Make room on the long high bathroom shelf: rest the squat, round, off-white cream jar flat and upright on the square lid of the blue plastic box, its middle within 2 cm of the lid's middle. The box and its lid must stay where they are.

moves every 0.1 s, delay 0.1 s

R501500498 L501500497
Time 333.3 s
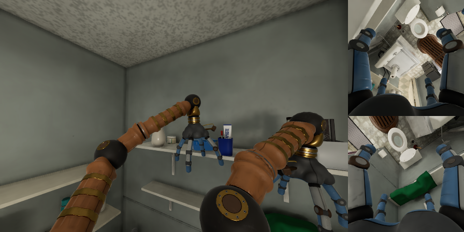C496 R604570356491599507534496594196t500390679i609500679m500609679r391500679e526542306 L530544403508600502587494450196t500610679i610500679m500390679r390500679e444528364

R500498498 L501498497
R500493497e501492501 L501492497e502492501
R500485497e501484501 L500484497e501484501
R501478497e502479501 L500478497e502479500
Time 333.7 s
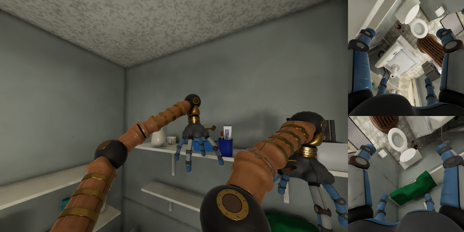C496 R604570356491599507534496594196t500390679i609500679m500609679r391500679e526542306 L530544403508600502587494450196t500610679i610500679m500390679r390500679e444528364

R500474497e504477500 L500474497e505477499
R501476498e503478500 L501476497e505478500
R501479498e502479501 L501479497e503480501
R501480498e502480501 L501480498e502480501
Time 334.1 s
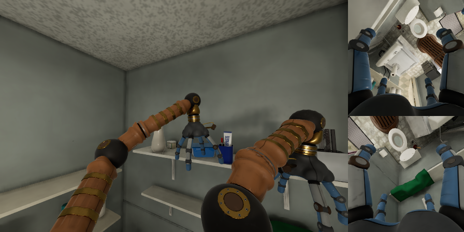C496 R604568356491599507534496594196t500390679i609500679m500609679r391500679e526541306 L530542403508600502587494450196t500610679i610500679m500390679r390500679e445527364

R500480498e502480501 L501479498e502479500
R500481497e501480501 L500480497e502480500
R501481497e502480501 L500480497e502481501
R501484497e501482502 L500483497e500482502
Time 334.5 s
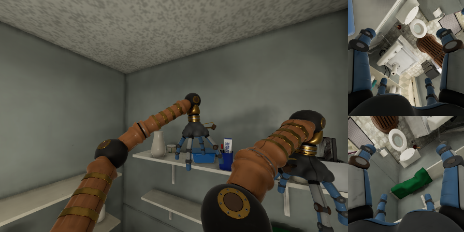C496 R604569356491599507534496594196t500390679i609500679m500609679r391500679e526541306 L530542403508600502587494450196t500610679i610500679m500390679r390500679e445527364

R501491497e500488502 L501491497e499487502
R500498498 L501498498
hold
hold
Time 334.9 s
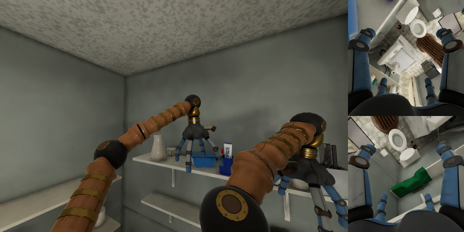C496 R604570356491599507534496594196t500390679i609500679m500609679r391500679e526542306 L530544403508600502587494450196t500610679i610500679m500390679r390500679e444528364

hold
hold
L497497500502497500500t500498501i497500501m500503501r503500501
L493495506504494500500t500492503i488500504m500512504r512500504
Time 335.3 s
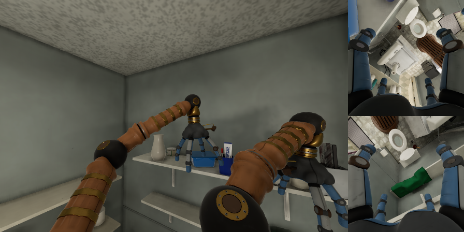C496 R604570356491599507534496594196t500390679i609500679m500609679r391500679e526542306 L530543404508600503587495452196t500609679i609500679m500391679r391500679e444528364

L489492510506491499500t500495500i495500500m500505500r505500500
L486491514508488498500
L485489516509486498500t500500498i501500498m500499498r499500498
L484488517509486497500t500498499i498500499m500502499r502500499
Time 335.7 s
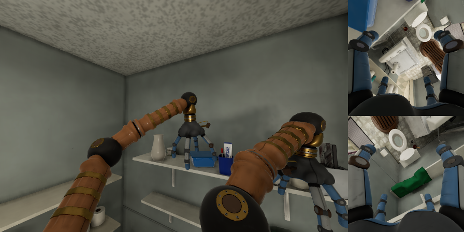C496 R604570356491599507534496594196t500390679i609500679m500609679r391500679e526542306 L524539411508599515594497467188t500604679i603500679m500397679r397500679e439525361

L484488517510486496500t500497500i496500500m500504500r504500500e488501499
L483488518510485496500t500495500i496500500m500504500r504500500e488504500
L483489518510485496500t500496500i496500500m500504500r504500500
L483489519510486496500t500497500i496500500m500504500r504500500e487501498
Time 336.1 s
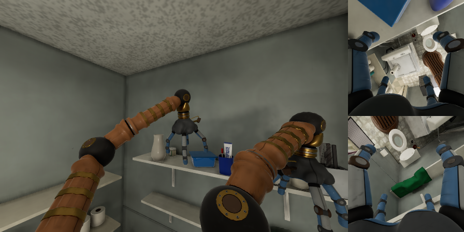C496 R604570356491599507534496594196t500390679i609500679m500609679r391500679e526542306 L517534421509595530599494488178t500599679i598500679m500402679r402500679e433525360

L484488518510486495500t500498500i496500500m500504500r504500500e487503498
L484488517510486494500t500495500i496500500m500503500r504500500
L484489517510487493500t500497500i496500500m500504500r504500500
R501500497 L484489518510487493500t500495500i496500500r504500500
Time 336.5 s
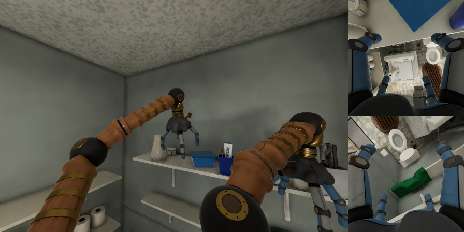C496 R604570356491599507534496594196t500390679i609500679m500609679r391500679e526542306 L509529431510589545599485508169t500594679i594500679m500406679r407500679e426525359

L483489518510487493500t500498500i496500500m500504500r504500500
L484489518510487492500t500495500i496500500m500504500r504500500
L484489518510488491500t500492500i496500500r504500500e488511503
L484489518510489491500t500495500i496500500m500506500r504500500e492519509
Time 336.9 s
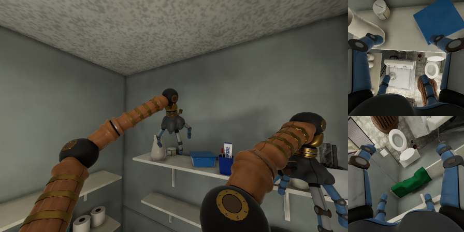C496 R604570356491599507534496594196t500390679i609500679m500609679r391500679e526542306 L502524440510580559593471524159t500588679i589500679m500410679r411500679e420527358

L486491515508490492500t500493500i496500500m500504500r504500500e494516508
L490493512507492494500t500500499i496500500m500504500r504500500e495509504
L492493509507493495500t500499500i496500500m500504500r504500500e502522514
L491492509507493494500t500499500i496500500m500504500r504500500e514542527
